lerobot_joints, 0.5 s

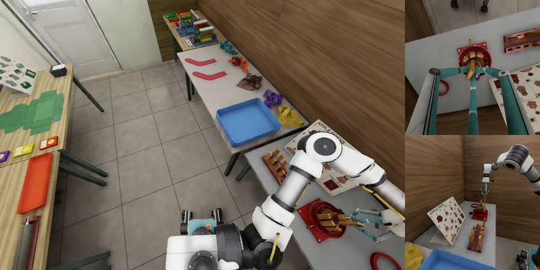R joints 127 26 70 113 63 84 60, 99 -695 288, 1 0 -100, 92 -39 0, 5, tips 0 -15 199, 6 4 198, -2 4 199. Torso joints 292. Base. Camera 117 -12 1047, 52 -1 -85, -3 -100 -1
{"j1.pos": 126.6, "j2.pos": 26.4, "j3.pos": 69.6, "j4.pos": 113.1, "j5.pos": 62.6, "j6.pos": 83.6, "j7.pos": 60.1, "grip.pos": 3, "thumb_x.pos": 0.0, "thumb_y.pos": -15.2, "thumb_z.pos": 198.6, "index_x.pos": 5.6, "index_y.pos": 3.7, "index_z.pos": 197.7, "middle_x.pos": -2.5, "middle_y.pos": 3.8, "middle_z.pos": 198.6, "t1.pos": 292.3, "forward.pos": 0.0, "left.pos": 0.0, "turn_left.pos": 0.0}

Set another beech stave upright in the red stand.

{"j1.pos": 128.4, "j2.pos": 33.8, "j3.pos": 78.2, "j4.pos": 113.0, "j5.pos": 67.4, "j6.pos": 72.4, "j7.pos": 43.5, "grip.pos": 4, "thumb_x.pos": 0.0, "thumb_y.pos": 0.2, "thumb_z.pos": 193.4, "index_x.pos": -10.9, "index_y.pos": -6.7, "index_z.pos": 190.4, "middle_x.pos": 14.5, "middle_y.pos": -9.2, "middle_z.pos": 189.6, "t1.pos": 293.0, "forward.pos": 0.0, "left.pos": -0.1, "turn_left.pos": 0.0}
